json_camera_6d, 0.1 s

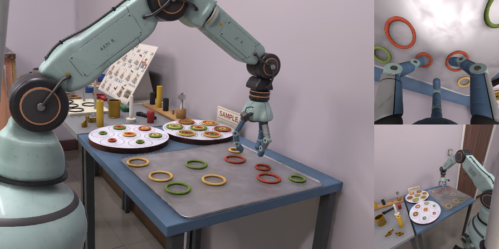R 201 71 1137, -7 96 27, -45 -27 85, 56, tips 0 -36 147, 31 18 147, -31 18 147. Base. Camera 419, 5 -96 -26
{"arm": {"position": [0.201, 0.071, 1.137], "rotation": [-0.891, 0.063, -0.449, -0.448, -0.268, 0.853], "gripper": 0.056, "thumb": [0.000, -0.036, 0.147], "index": [0.031, 0.018, 0.147], "middle": [-0.031, 0.018, 0.147]}, "base": [0.000, 0.000, 0.000]}

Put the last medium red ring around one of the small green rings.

{"arm": {"position": [0.228, 0.093, 1.128], "rotation": [-0.892, 0.068, -0.447, -0.448, -0.265, 0.854], "gripper": 0.057, "thumb": [0.000, -0.036, 0.147], "index": [0.031, 0.018, 0.147], "middle": [-0.031, 0.018, 0.147]}, "base": [0.000, 0.000, 0.000]}
